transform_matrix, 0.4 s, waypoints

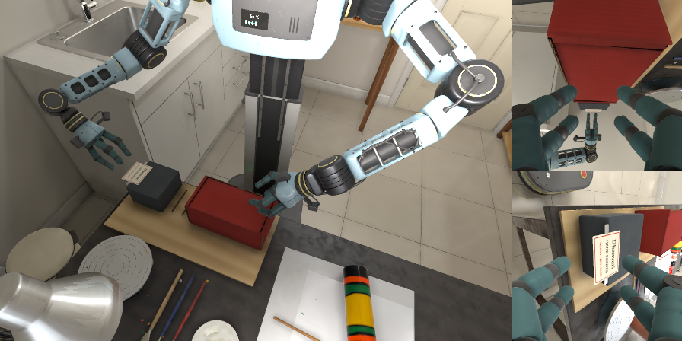R 333 -408 120, 13 68 -72, 13 71 69, 51, tips 18 -34 131, 19 34 131, -19 34 131, -19 -34 131. L 396 47 162, -6 -70 -71, 100 -10 0, 40, tips 19 28 131, 19 -28 131, -19 -28 131, -19 28 131. Base. Camera 827 102 785, -64 -11 -76, -21 98 4
right matrix: -0.983 0.132 0.127 0.333 0.183 0.709 0.681 -0.408 0.000 0.693 -0.721 0.120; gripper: 0.051; thumb: 0.018 -0.034 0.131; index: 0.019 0.034 0.131; middle: -0.019 0.034 0.131; ring: -0.019 -0.034 0.131
left matrix: 0.071 0.995 -0.065 0.396 0.704 -0.096 -0.704 0.047 -0.707 0.004 -0.707 0.162; gripper: 0.040; thumb: 0.019 0.028 0.131; index: 0.019 -0.028 0.131; middle: -0.019 -0.028 0.131; ring: -0.019 0.028 0.131
base: 0.000 0.000 0.000

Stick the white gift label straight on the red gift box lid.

right matrix: -0.983 0.134 0.125 0.333 0.183 0.710 0.680 -0.402 0.002 0.691 -0.723 0.112; gripper: 0.042; thumb: 0.018 -0.029 0.131; index: 0.019 0.029 0.131; middle: -0.019 0.029 0.131; ring: -0.019 -0.029 0.131
left matrix: 0.070 0.996 -0.062 0.395 0.708 -0.093 -0.700 0.047 -0.703 0.005 -0.711 0.163; index: 0.019 -0.029 0.132; middle: -0.019 -0.029 0.131
